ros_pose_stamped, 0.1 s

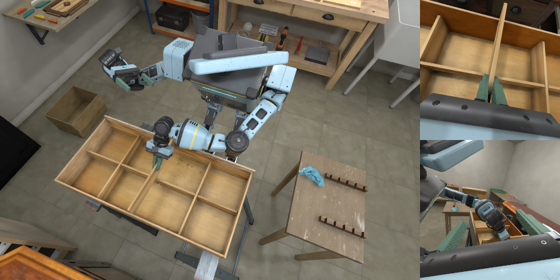R 352 -291 437, 36 93 -7, 85 -29 43, 110. L 571 -149 183, 60 -2 -80, -3 -100 0, 9. Base. Camera 851 208 1093, -48 -17 -86, -37 93 2
right_pose: {position: {x: 0.3519, y: -0.2911, z: 0.4370}, orientation: {x: -0.496, y: -0.537, z: -0.634, w: 0.254}}
right_gripper: {position: 0.1100}
left_pose: {position: {x: 0.5710, y: -0.1489, z: 0.1830}, orientation: {x: 0.948, y: -0.013, z: 0.319, w: 0.005}}
left_gripper: {position: 0.0086}
base: {forward: 0.0000, left: 0.0000, turn_left: 0.000}

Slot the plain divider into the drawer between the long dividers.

right_pose: {position: {x: 0.3526, y: -0.2907, z: 0.4369}, orientation: {x: -0.496, y: -0.537, z: -0.634, w: 0.254}}
left_pose: {position: {x: 0.5724, y: -0.1474, z: 0.1809}, orientation: {x: 0.946, y: -0.005, z: 0.324, w: 0.000}}
left_gripper: {position: 0.0000}
base: {forward: 0.0000, left: -0.0002, turn_left: 0.000}
